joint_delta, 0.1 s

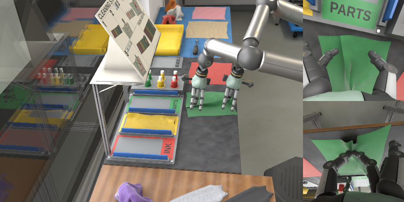R joints 115 -2 -116 98 -60 8 89, 517 72 37, 23 5 -97, -18 98 0, 0, tips 0 -13 146, 23 89 139, 0 3 148, -23 90 139. L joints 106 13 -116 70 -71 8 -104, 683 118 40, 22 7 -97, 30 -95 0, 76, tips 0 48 145, 23 -102 129, 0 -46 147, -23 -102 129. Torso joints 605. Base. Camera 339 1569 1097, 30 -76 -58, -94 -33 -7

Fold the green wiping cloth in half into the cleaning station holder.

Rt500506498i500499500m500491496r500504497 L489494500494500493522501t500500500i500500500m500500500r500500500 B500500500
